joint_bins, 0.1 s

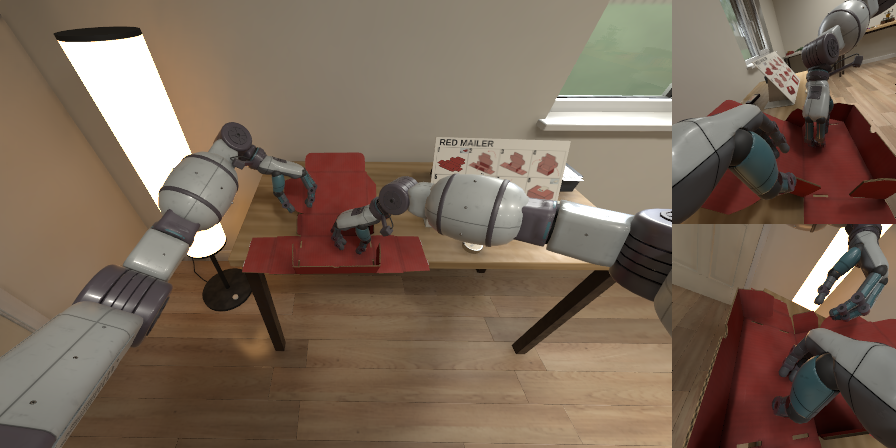R joints 99 38 -92 89 87 -42 -19, 762 -46 803, 1 0 -100, 41 91 0, 37, tips 21 30 153, 30 86 154, 6 89 154. L joints 79 21 -29 64 82 -88 -43, 842 113 910, -22 -23 -95, -36 92 -14, 36, tips 21 -30 153, 30 -86 154, 6 -86 154. Torso joints 449. Base. Head 0 43. Camera 212 0 1411, 73 0 -68, 0 -100 0

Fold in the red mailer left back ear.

128 128 128 128 128 128 128 90 128 128 128 128 128 128 128 128 128 134 125 124 118 129 120 113 78 128 128 128 128 128 128 128 128 128 128 128 128 128 128 128
